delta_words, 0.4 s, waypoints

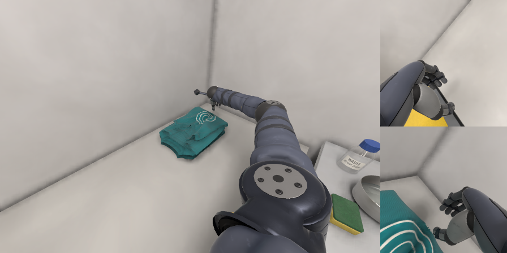R 163 465 810, 10 97 24, 35 -26 90, 36, tips 15 21 124, 21 73 125, 4 73 126, -13 73 122, -28 75 110. L -492 419 -143, 0 100 0, 46 0 -89, 43, tips 15 -18 124, 21 -75 125, 4 -76 125, -12 -76 122, -28 -78 110. Base. Head -48 38. Camera 1402, 0 62 79, 100 0 0

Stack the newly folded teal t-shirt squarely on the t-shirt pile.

R left 34 up 34 near 53 tipnear 4 ccw 1 tipleft 4 open 5t500497500i500503500m500503500r500503500l500503500 L right 0t500500500i500500500m500500500r500500500l500500500 B500500500
